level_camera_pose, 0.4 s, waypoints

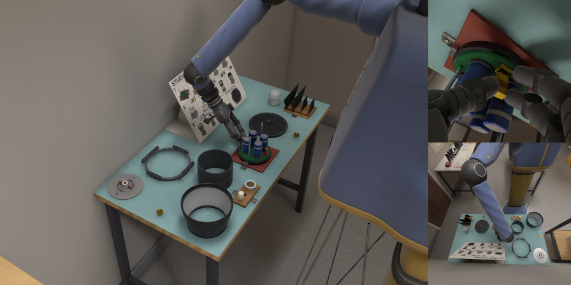R 110 1239 1488, 55 81 -23, 2 26 97, 10, tips 0 -12 174, 15 25 178, -15 16 179. Base. Camera 2070, 0 65 76, 100 0 0
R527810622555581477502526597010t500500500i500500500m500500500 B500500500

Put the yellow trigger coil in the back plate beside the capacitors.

R527811622555581477502526597000t500516492m500478490
